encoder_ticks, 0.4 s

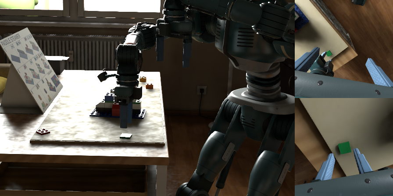R joints 80 2 -84 51 -102 88 99, 570 -7 64, 1 -1 -100, -76 -64 0, 45. L joints 101 23 -81 93 -79 102 -107, 444 57 255, 0 0 -100, 0 100 0, 110. Torso joints 382. Base. Camera 1402 1174 520, -59 -77 -25, -79 61 2
2957,2068,1097,2629,885,3054,3171,45,3195,2304,1125,3108,1148,3212,826,110,382,0,0,2048

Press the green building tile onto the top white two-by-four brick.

2942,2069,1091,2626,879,3038,3167,45,3195,2304,1125,3107,1148,3212,825,110,382,0,0,2048
